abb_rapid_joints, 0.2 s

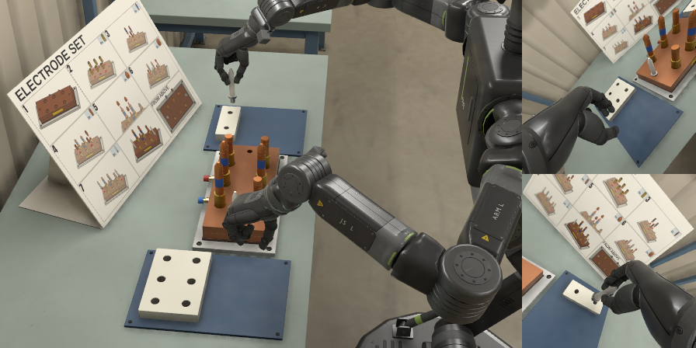R joints 86 51 -84 87 -117 62 -139, 600 -291 146, 1 0 -100, 100 0 1, 5, tips 15 37 124, 24 58 125, 6 56 125, -10 42 56, -22 41 51. L joints 66 70 -56 108 76 -67 16, 482 322 179, 0 0 -100, -94 34 0, 26, tips 15 -26 125, 23 -67 125, 6 -68 125, -10 -40 66, -22 -39 59. Torso joints 328. Base. Camera 359 1396 1192, 8 -78 -62, -99 -10 0
T_ROB_R: MoveAbsJ [85.7,51.0,-84.2,86.8,-117.2,61.9,-138.6], vmax, fine, tool0;
T_ROB_R: g_MoveTo 4.6;
T_ROB_R: Set_thumb [15.2,37.3,124.1];
T_ROB_R: Set_index [24.1,58.2,125.4];
T_ROB_R: Set_middle [5.6,55.6,125.1];
T_ROB_R: Set_ring [-10.3,41.9,56.5];
T_ROB_R: Set_little [-21.6,41.0,51.3];
T_ROB_L: MoveAbsJ [66.2,70.2,-55.8,108.4,75.7,-66.9,16.0], vmax, fine, tool0;
T_ROB_L: g_MoveTo 26.1;
T_ROB_L: Set_thumb [14.7,-26.3,124.7];
T_ROB_L: Set_index [23.5,-67.2,125.3];
T_ROB_L: Set_middle [6.1,-67.6,124.9];
T_ROB_L: Set_ring [-9.8,-40.2,65.9];
T_ROB_L: Set_little [-21.5,-39.3,59.2];
Set_torso [328.2];
Set_base [0.0,0.0,0.0];

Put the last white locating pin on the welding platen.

T_ROB_R: MoveAbsJ [87.3,48.7,-84.0,93.0,-119.7,67.2,-130.9], vmax, fine, tool0;
T_ROB_R: g_MoveTo 0.0;
T_ROB_R: Set_thumb [16.3,50.1,119.4];
T_ROB_R: Set_index [22.6,50.8,122.6];
T_ROB_R: Set_middle [5.5,49.4,122.4];
T_ROB_R: Set_ring [-10.5,42.0,56.3];
T_ROB_R: Set_little [-21.3,41.3,50.9];
T_ROB_L: MoveAbsJ [66.2,70.2,-55.8,108.3,75.7,-66.9,16.0], vmax, fine, tool0;
T_ROB_L: g_MoveTo 26.0;
T_ROB_L: Set_thumb [14.8,-26.0,124.2];
T_ROB_L: Set_index [23.5,-67.5,125.2];
T_ROB_L: Set_ring [-9.8,-40.0,65.2];
T_ROB_L: Set_little [-21.3,-39.3,59.3];
Set_base [-0.1,0.2,0.0];
